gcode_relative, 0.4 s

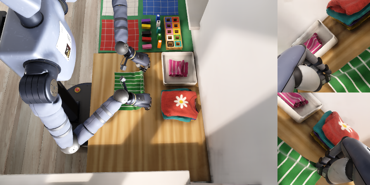R 455 -131 832, 8 2 -100, 99 14 8, 0, tips 14 41 124, 23 49 125, 2 48 125, -13 47 122, -27 49 109. L 459 74 832, 9 -1 -100, -99 14 -9, 0, tips 15 -41 124, 22 -50 126, 5 -47 125, -13 -47 122, -28 -49 110. Base. Camera 403 -534 1985, 2 37 -93, 100 -3 1

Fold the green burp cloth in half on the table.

T1 G91 G1 X-20.0 Y-0.4 Z17.2 A0.4 B-3.5 C0.0 S0.0
T2 G91 G1 X-19.7 Y0.5 Z17.4 A-0.6 B-3.5 C0.0 S0.0
